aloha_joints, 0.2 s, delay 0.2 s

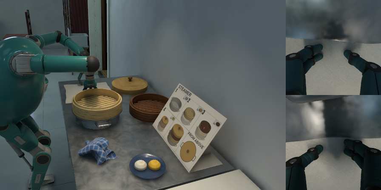R joints 108 38 -95 104 -94 69 93, 427 -13 17, 1 0 -100, -100 7 0, 46, tips 0 -32 145, 12 31 147, -12 31 147. L joints 85 79 -79 115 -97 71 54, 438 283 17, 0 0 -100, 100 -5 0, 46, tips 0 32 145, 12 -31 146, -12 -31 146. Torso joints 416. Base. Camera 187 -1546 764, 35 84 -42, 93 -36 6
[1.480, 1.387, -1.371, 2.009, -1.699, 1.237, 0.939, 0.37, 0.000, 0.032, 0.145, 0.012, -0.031, 0.146, -0.012, -0.031, 0.146, 1.893, 0.666, -1.652, 1.813, -1.644, 1.205, 1.630, 0.36, 0.000, -0.032, 0.145, 0.012, 0.031, 0.147, -0.012, 0.031, 0.147, 0.416, 0.000, 0.000, 0.000]

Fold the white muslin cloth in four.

[1.474, 1.383, -1.373, 2.004, -1.706, 1.229, 0.938, 0.31, 0.000, 0.028, 0.145, 0.012, -0.026, 0.146, -0.012, -0.027, 0.146, 1.888, 0.663, -1.654, 1.805, -1.647, 1.202, 1.626, 0.31, 0.000, -0.027, 0.145, 0.012, 0.027, 0.146, -0.012, 0.027, 0.146, 0.416, 0.000, 0.000, 0.000]
